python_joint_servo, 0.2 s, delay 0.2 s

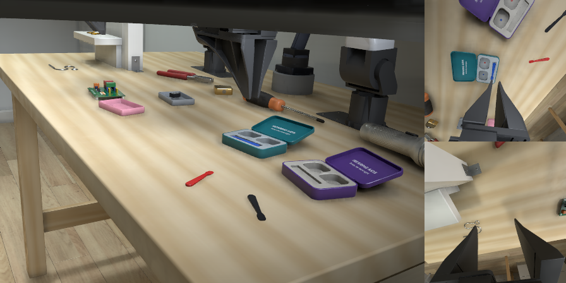R joints 1 24 76 80 91 1, 397 -296 117, 1 -2 -100, 0 100 -2, 75. L joints -4 5 107 68 88 -83, 345 358 89, 1 -3 -100, 98 19 1, 12. Camera 663 854 201, -44 -84 -31, -89 45 6
right.servo_j([0.017, 0.420, 1.328, 1.388, 1.587, 0.014])
right.gripper.move(0.075)
left.servo_j([-0.068, 0.081, 1.862, 1.189, 1.541, -1.443])
left.gripper.move(0.012)

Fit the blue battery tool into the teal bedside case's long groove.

left.servo_j([-0.069, 0.071, 1.771, 1.298, 1.541, -1.443])
